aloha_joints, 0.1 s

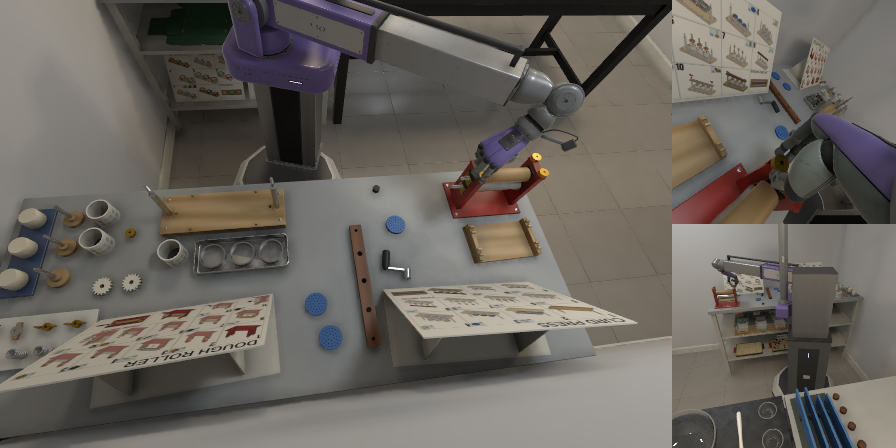R joints -71 93 314 -33 -111 115, 392 675 1036, 0 0 -100, 62 -78 0, 17, tips 15 30 122, 23 63 123, 5 61 122, -8 29 64, -17 31 56. Torso joints 696. Base. Camera 933 317 1705, -44 -1 -90, -16 98 7
[-1.236, 1.624, 0.314, -0.578, -1.941, 2.005, 0.18, 0.015, 0.030, 0.122, 0.023, 0.063, 0.123, 0.005, 0.061, 0.122, -0.008, 0.029, 0.064, -0.017, 0.031, 0.056, 0.696, 0.000, 0.000, 0.000]

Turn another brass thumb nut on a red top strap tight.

[-1.234, 1.626, 0.311, -0.588, -1.925, 1.975, 0.03, 0.016, 0.036, 0.120, 0.023, 0.060, 0.122, 0.005, 0.060, 0.121, -0.008, 0.029, 0.063, -0.016, 0.031, 0.057, 0.696, 0.000, 0.000, 0.000]
